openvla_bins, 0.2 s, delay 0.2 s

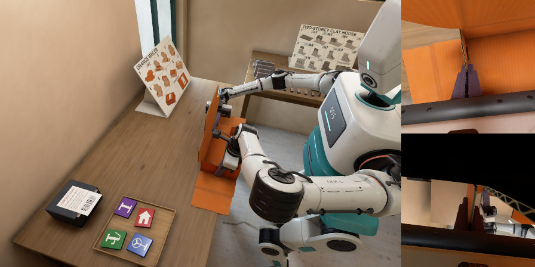R 55 -20 996, -26 73 -63, 96 21 -16, 3. L 73 163 874, -29 62 73, 26 -68 69, 3. Base. Camera 1547, 6 -70 -71

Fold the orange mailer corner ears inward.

128 128 128 128 128 128 51 128 128 128 128 128 128 0 128 128 128
